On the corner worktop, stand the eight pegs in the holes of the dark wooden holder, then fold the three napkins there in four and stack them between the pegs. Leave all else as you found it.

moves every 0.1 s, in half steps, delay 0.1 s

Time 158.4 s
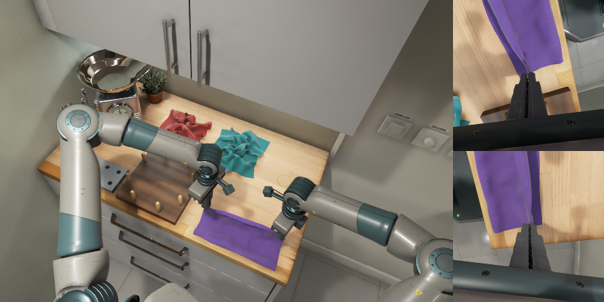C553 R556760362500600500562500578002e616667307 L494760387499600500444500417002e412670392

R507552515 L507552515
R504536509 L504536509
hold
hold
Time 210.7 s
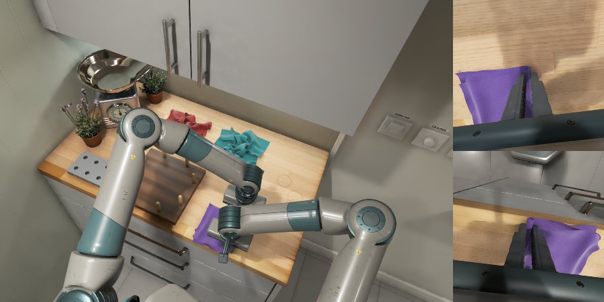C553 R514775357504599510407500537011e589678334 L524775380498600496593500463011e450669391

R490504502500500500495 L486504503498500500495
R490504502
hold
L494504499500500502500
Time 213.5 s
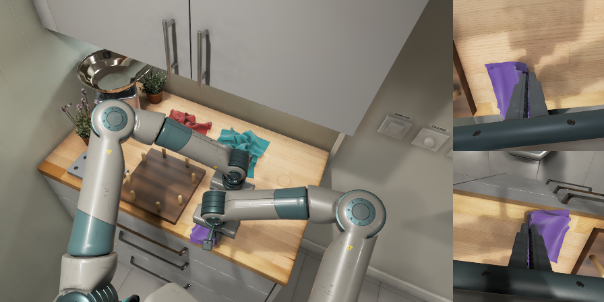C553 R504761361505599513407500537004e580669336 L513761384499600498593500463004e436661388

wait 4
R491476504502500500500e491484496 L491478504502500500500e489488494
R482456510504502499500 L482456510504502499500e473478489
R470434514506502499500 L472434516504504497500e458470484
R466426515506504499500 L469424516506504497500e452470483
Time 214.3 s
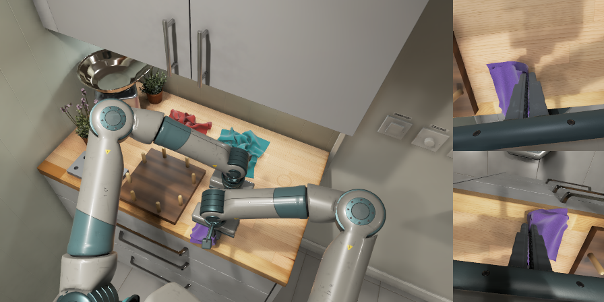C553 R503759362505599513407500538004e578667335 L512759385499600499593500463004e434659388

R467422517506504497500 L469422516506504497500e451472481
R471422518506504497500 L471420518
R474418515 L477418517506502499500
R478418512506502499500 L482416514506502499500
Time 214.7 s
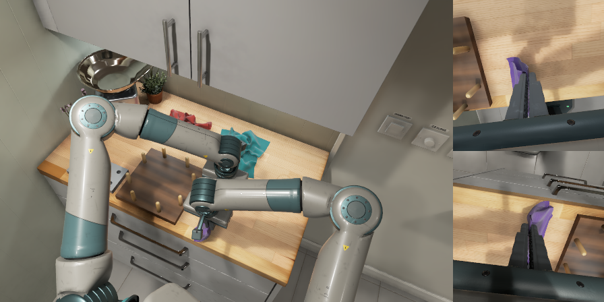C553 R498747365507598516408500540004e573660333 L507747388501600502592500461004e426654384

R483414509 L487416509
R489414508504500499500 L491416508504502499500
R493412507504500499500e489460478 L495414507504500499500
R497414507504500497500 L497414507504500499500
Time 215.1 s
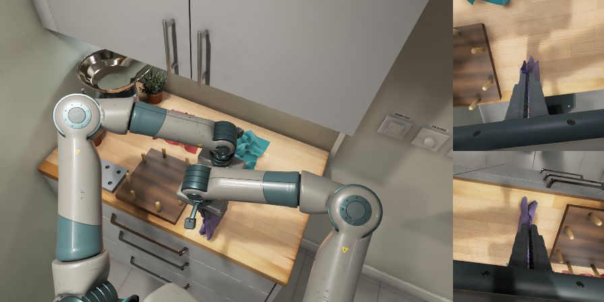C553 R495734367508598519409500540004e570654331 L505734390502600504592500460004e420649381

R499422504 L499422504504500499500
R498436502504500499500 L500436502
R500456500 L502458502
L502478500
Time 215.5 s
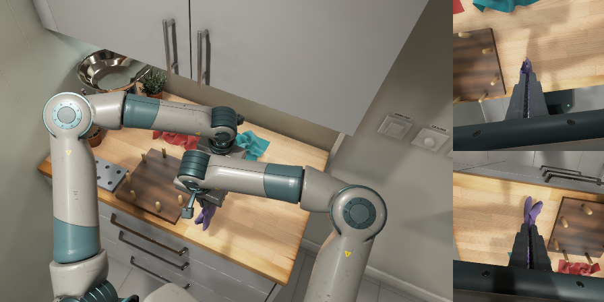C553 R494722369509598520408500540004e568648327 L504722391503600506591500460004e418645378

hold
L502496498
hold
R499498496
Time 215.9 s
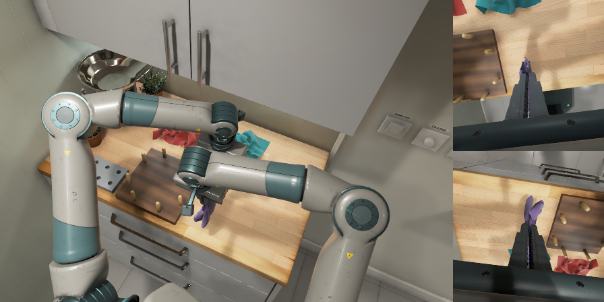C553 R494719369509597521408499540004e568647326 L504719392503600506591500460004e419644377

hold
hold
hold
hold
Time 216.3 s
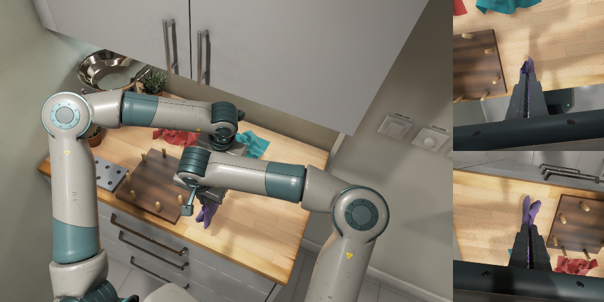C553 R494719369509597521408499540004e568647326 L504719392503600506591500460004e418644377

hold
hold
hold
B500504500
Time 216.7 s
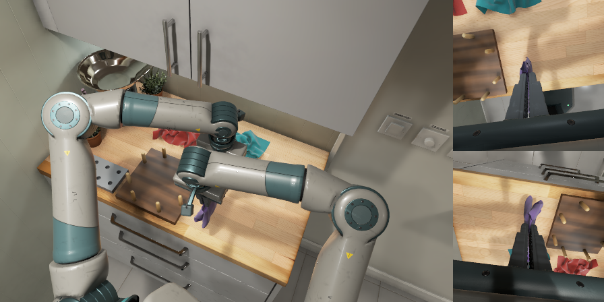C553 R494719369509597521408499540004e568647326 L504719392503600506591500460004e418644377

B500515500
B500529500
B500542501
B501552501
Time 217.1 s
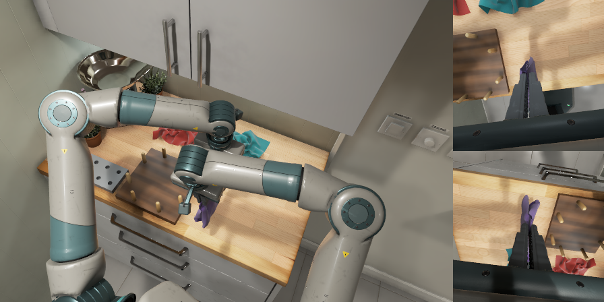C553 R491719370508597521408499540004e563647329 L501719393502600506591501460004e414644379

B501559501
B501563501
B500564501
B500561501
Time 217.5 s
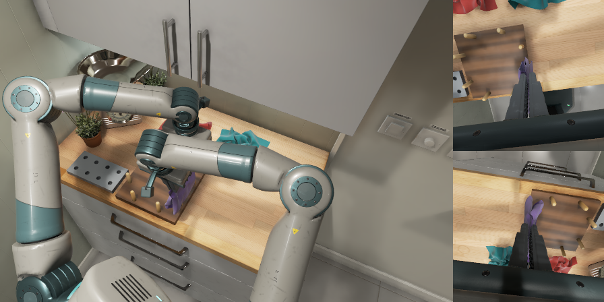C553 R467719381509597521408499540004e542647339 L477719404503600506592500460004e392644389

L501496496502500500500 B500555501
B500546501
B500535501
B500521501
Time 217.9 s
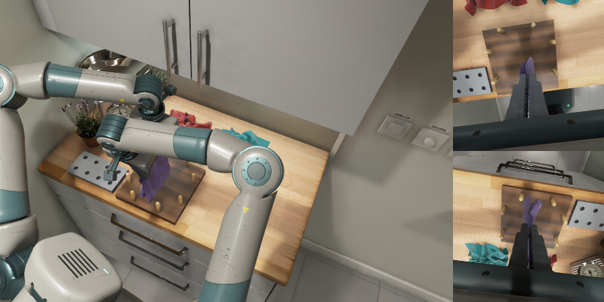C553 R445719391509597521408500540004e521647348 L455719413503600506592500460004e370644398

B501508500
L507498495
hold
hold
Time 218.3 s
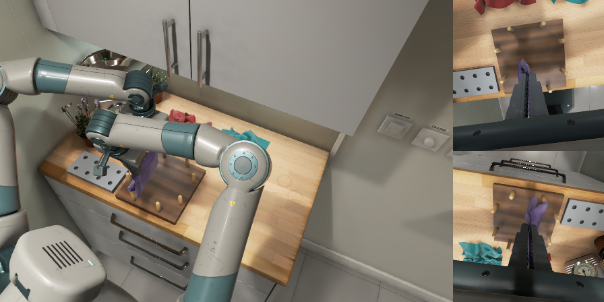C553 R441719393509597521408500540004e516647350 L451719415503600507592500460004e366644400

hold
hold
hold
hold
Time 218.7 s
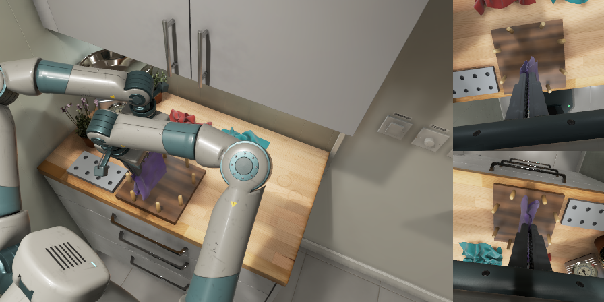C553 R441719393509597521408500540004e515647351 L451719416503600507592500460004e365644400

hold
hold
hold
hold
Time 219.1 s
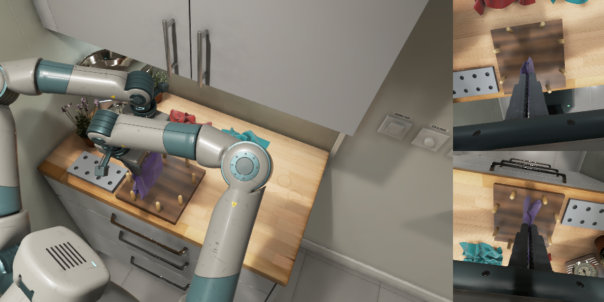C553 R441719393509597521408499540004e516647351 L451719415503600507592500460004e365644400

hold
hold
hold
hold
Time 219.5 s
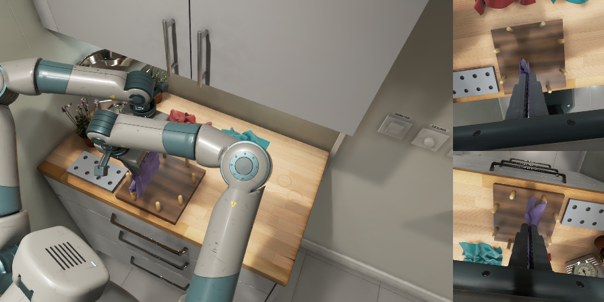C553 R441719393509597521408500540004e515647351 L451719415503600507592500460004e365644400

hold
hold
hold
hold
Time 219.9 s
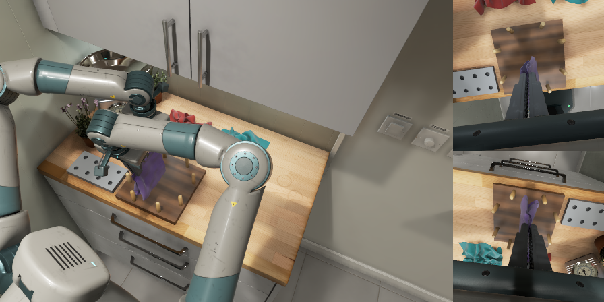C553 R441719393509597521408499540004e515647351 L451719415503600507592500460004e365644400

hold
hold
hold
hold
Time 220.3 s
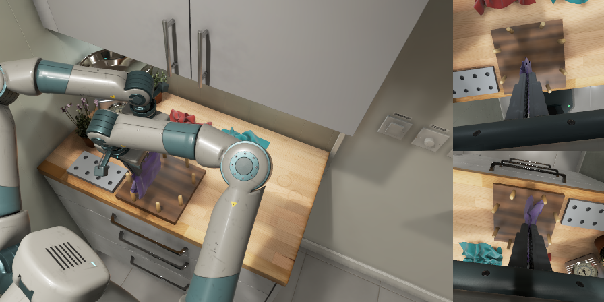C553 R441719393509597521408499540004e515647351 L451719415503600507592500460004e365644400

hold
hold
hold
hold
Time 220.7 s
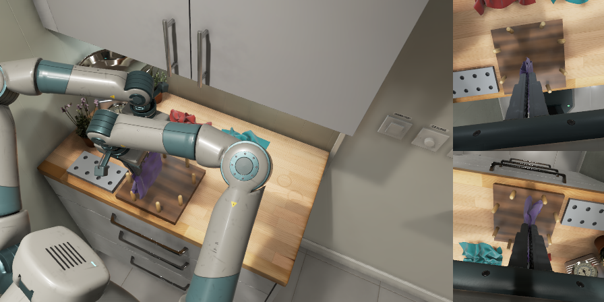C553 R441719393509597521408499540004e515647351 L451719415503600507592500460004e365644400

hold
hold
hold
hold
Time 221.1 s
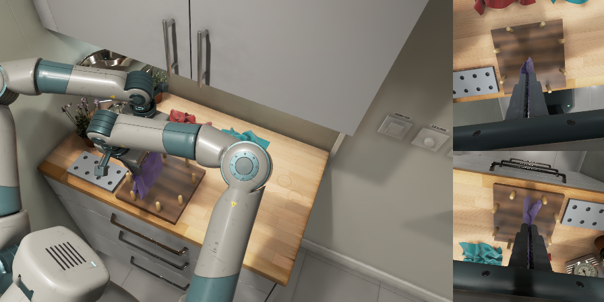C553 R441719393509597521408499540004e515647351 L451719415503600507592500460004e365644400

hold
hold
hold
hold
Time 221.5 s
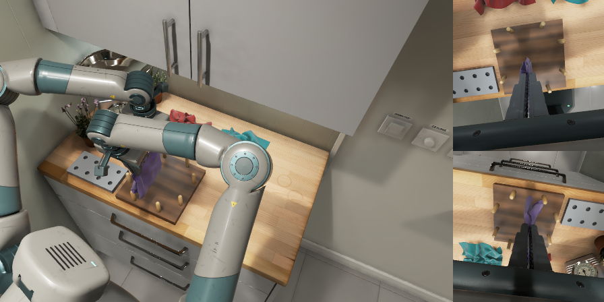C553 R441719393509597521408499540004e515647351 L451719415503600507592500460004e365644400

hold
hold
hold
hold
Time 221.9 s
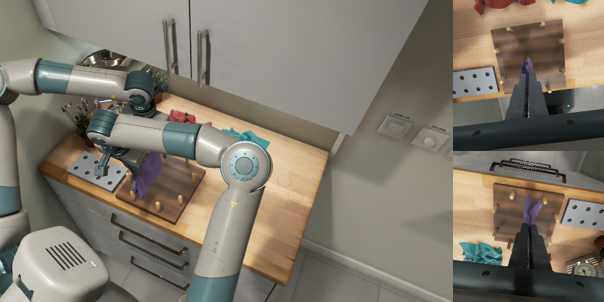C553 R441719393509597521408499540004e515647351 L451719415503600507592500460004e365644400

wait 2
R506514511502500500500 L506512511502500500500
R511528526504500497500 L511528526504500499500
R517546544506502497500 L519546543507500496500
R519554553507502496500 L519556555507502496500
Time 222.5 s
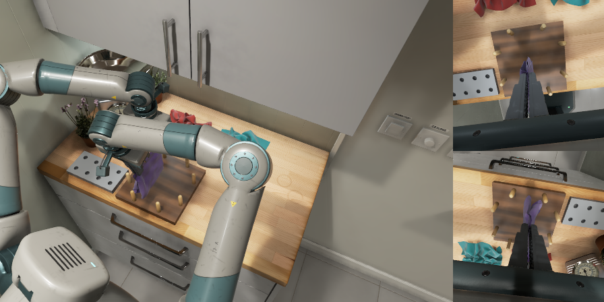C553 R442721395509597522408500540004e516648351 L452721418503600507592500460004e366645401

R501552555 L501552557507502496500
R479544551 L479544551
R458534545504500499500 L458532545
R445526539 L445526541
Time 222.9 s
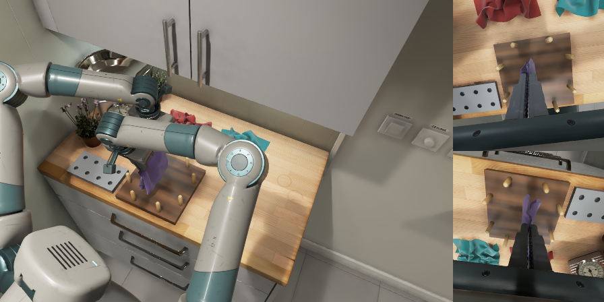C553 R442730404510596524409500540004e514653356 L452730427504599510591500459004e366650405

R438522537 L440522538e453524507
R441520534 L444520535
R460522524 L462522526
R482522512500500500500 L482524514
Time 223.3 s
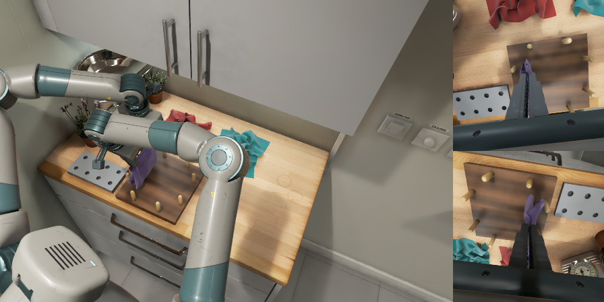C553 R433734410511596525409500541004e504657361 L443734433505599511591500459004e358654406

R502524500e500514508 L504526501
R515526493498500502500e513512506 L517526493500500502500
R522526488 L522528489498500502500
R524528487496500503500 L524528487
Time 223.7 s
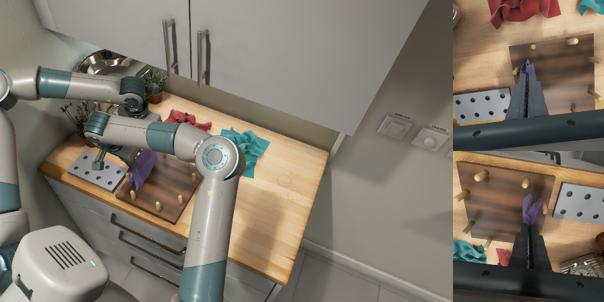C553 R432738411511596525409500541004e502659362 L443738434504599511591500459004e358656407

R529532484496500503500 L528532486496500503500
R533536483495500505500 L533536483497500505500
R537540481495500507500 L539540480495500505500
R541542480493500507500 L541542480495500507500
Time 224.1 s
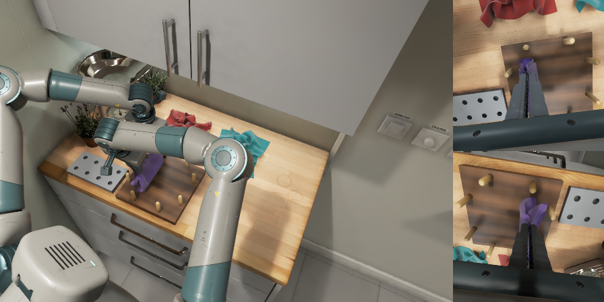C553 R437743409509597523409499540004e507662363 L447743432502600509591501459004e363657409

R540542478493498507500 L541542480495500507500
R537538481493498507500 L537540481495498505500
R528528484 L528528484
L517514491498500502500
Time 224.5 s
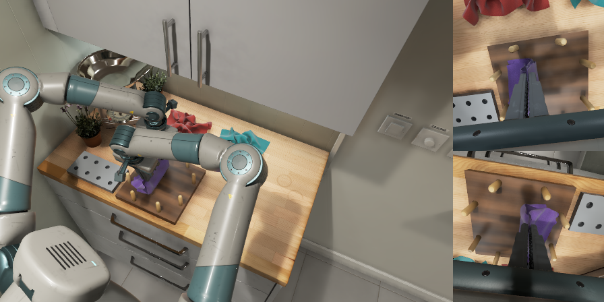C553 R443750407505598519408497540004e516666363 L453750429499600506591503460004e372660412

hold
L502498498500500500500
hold
hold
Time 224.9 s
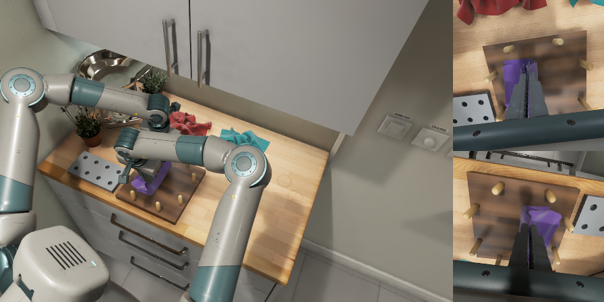C553 R444751406504598519408496540004e519668363 L454751429498600505591504460004e375661412

hold
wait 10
R513510491498500502500 L513510493498500502500
R526524487499500504500 L526522487497500505500
R537536481497500507500 L539534482497500507500
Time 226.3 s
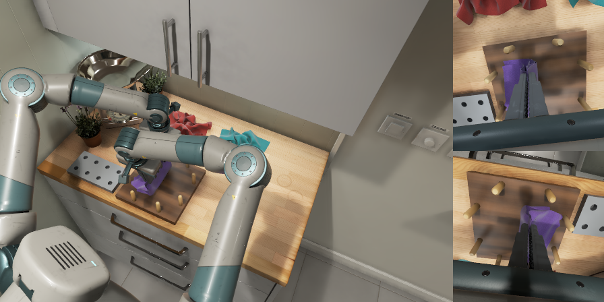C553 R444752406504598519408496540004e519668363 L454752429498600505592503460004e375661413

R545540479497500507500 L545540481497500507500e569518507
R544540477495500507500 L545540479497500507500
R542540477495500507500e553530490 L541542480497500507500
R540538478495500507500 L541540480497500507500
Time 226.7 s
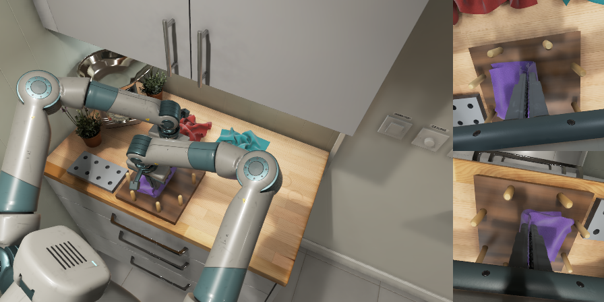C553 R451758404501598517408494540004e527672361 L461758426494600502591506460004e384663413

R539538480495500507500 L539538480497500507500
R533532483 L533532483
R528526484497500505500 L528524486499500504500
R522520488499500504500 L522518488499500504500
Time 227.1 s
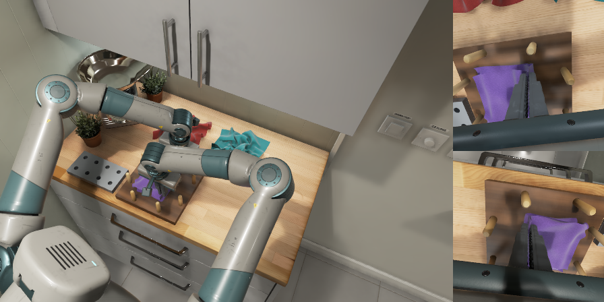C553 R457764401497599515409491540004e535676359 L467764423491600500591509460004e394667414

R518516488499500504500 L518516488
R513512491 L515512491
hold
R504504497498500500490 L504500499500500500500
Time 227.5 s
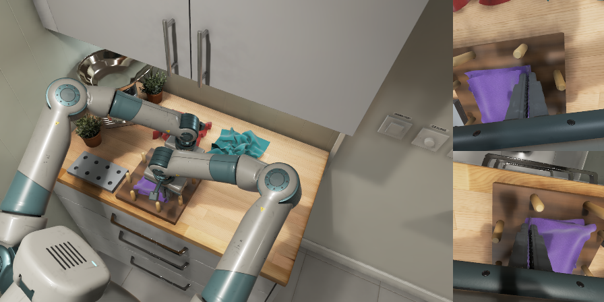C553 R460767399495599514409489540005e539679358 L470767422488599500591510460004e399669414

hold
R500500498
hold
hold
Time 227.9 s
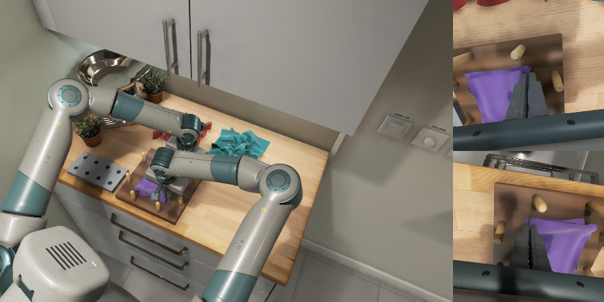C553 R460767399495599514409489540003e540680358 L471767422488599500591511460004e399669414

hold
R500500498500498500512 L498502498500500500511
hold
hold
hold
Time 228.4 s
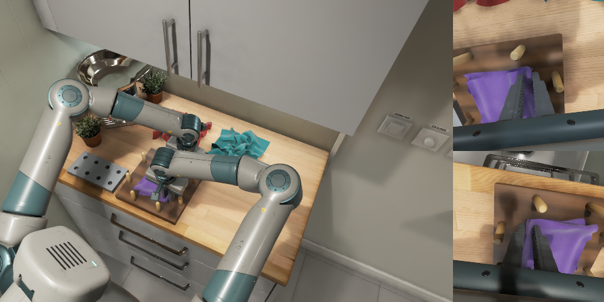C553 R460768399495599514409490539015e540680358 L471768422488599499591511460015e399669414

hold
L500496498
hold
R500498498
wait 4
R498498498 L497498496
hold
hold
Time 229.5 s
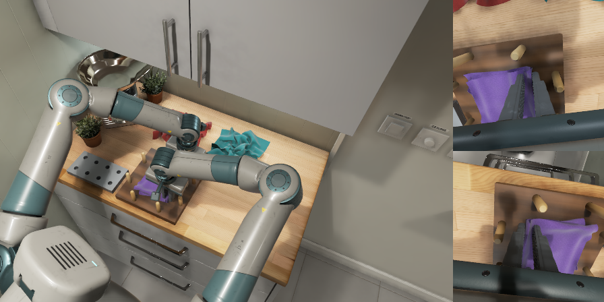C553 R460768399494599514409490539015e540680358 L471767422488599499591510460015e399669414

hold
hold
R506492497499502494500 L504492497497500494500
R509484494496502491500 L509484494496500491500
R509472494495502487500 L509474494495500487500
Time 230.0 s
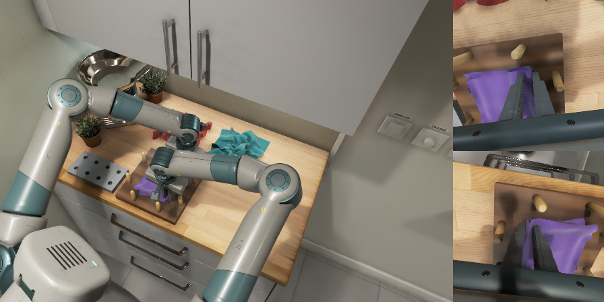C553 R461767399496599513409491540015e539680358 L471767422489599499591509460015e399669414

R505462493496500489500 L507464495496500489500
R503448495496500491500 L503448495496500491500
R503436495 L501434496
R502430498497500494500e487460488 L501430496497500494500
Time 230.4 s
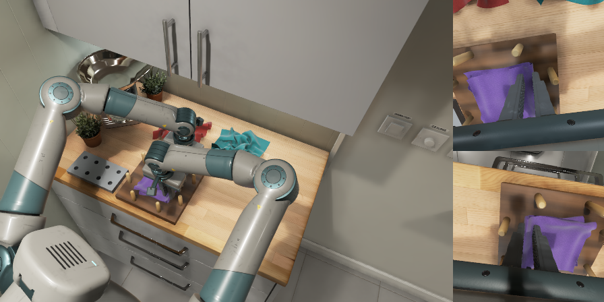C553 R462761398502599511408497540015e536675358 L472761421495600496591503460015e395668415

R500436498e487462488 L501436496
R500454498e488472492 L499454496
R500474498500500498500e495488497
L500490498
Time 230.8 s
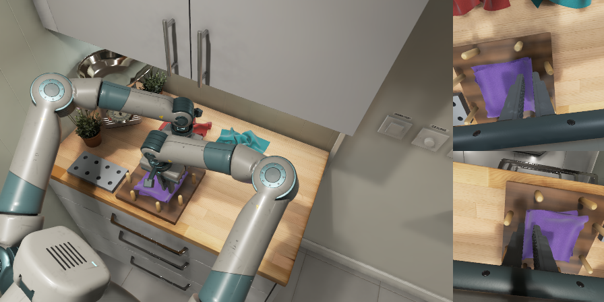C553 R462752398503599510408499540015e535669356 L472752421498600495591500460015e392664413

hold
hold
hold
R491516496500500500494 L494516499500500500494
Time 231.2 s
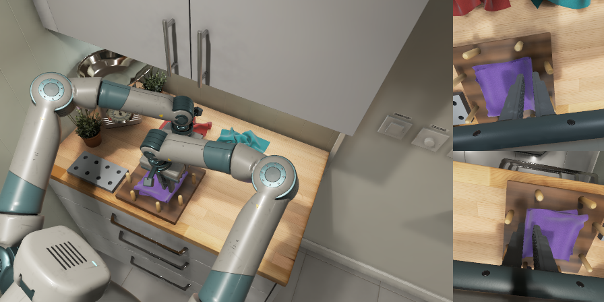C553 R462751399504599510408500540015e534668356 L472751421497600495591500460015e391664413

R485536497498500500485 L488534502500500498485
R479554496 L483552505
R479558498 L481558508
R487552496498502500500 L488554502
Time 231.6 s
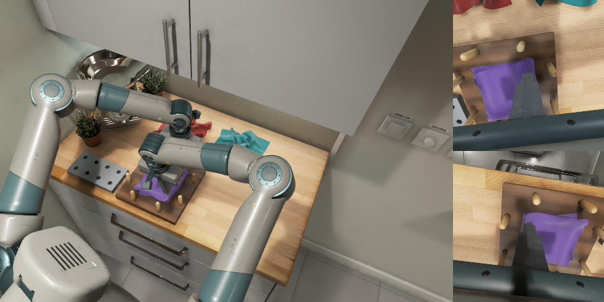C553 R460757398504600509408500540000e533671358 L470757422498600495591500460000e390666414

R496544493 L499544496e512520508
R508536490 L511536492
R516532489 L517528491
R520528490 L518528490
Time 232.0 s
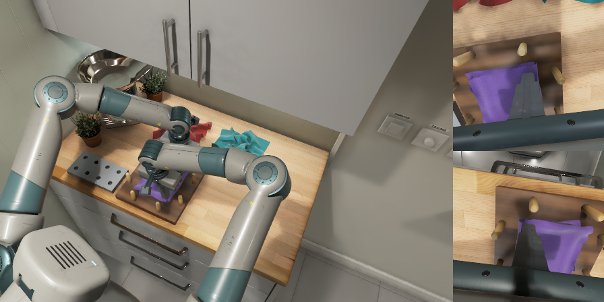C553 R459764398504600508409500541000e532675360 L470764422498600495591500459000e391669416

R518524490 L518524490
R513520491 L515522491
R511518492 L511516494
L505510495
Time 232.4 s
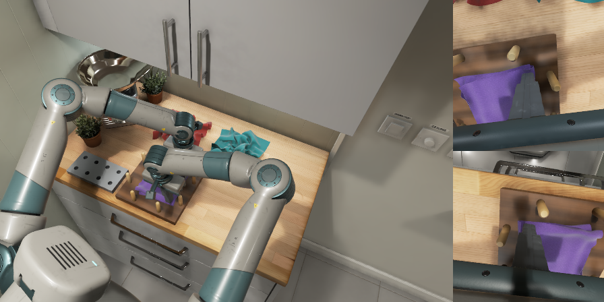C553 R462768397504600508409500541000e535678360 L473768421498600495591500460000e394671416

hold
hold
hold
R502486498500500500510 L502486498500500500510
R500470498e498480492 L502468498
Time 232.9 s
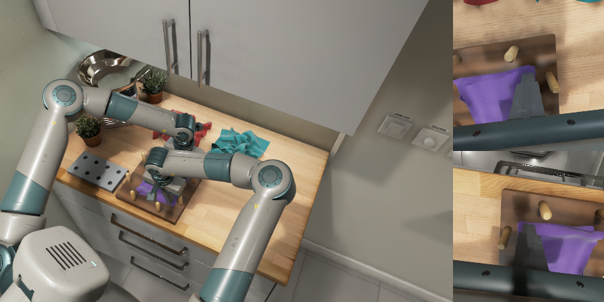C553 R462769396504600508409500541000e535678360 L473769421498600495591500460000e395672416

R500448498 L500448498
R498434498502500500506 L499432496502500500506
R498426498 L497426496
R498426498502500500504 L498426498500500500504
